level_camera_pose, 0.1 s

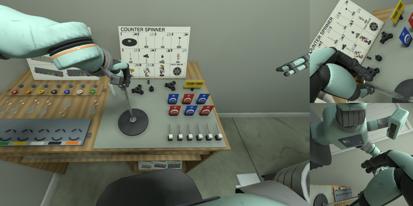R 352 200 271, -60 80 3, -60 -43 -68, 81, tips 13 -10 103, 18 89 104, 3 90 105. L -100 288 296, -1 100 0, -35 0 -94, 4, tips 13 -30 105, 20 -46 105, 5 -48 105. Base. Head -10 48. Camera 551, 1 79 61, 100 -1 0
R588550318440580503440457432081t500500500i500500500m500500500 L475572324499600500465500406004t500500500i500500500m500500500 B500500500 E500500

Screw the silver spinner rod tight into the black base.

L475572324500600500465500406006t500501500i500499500m500499500
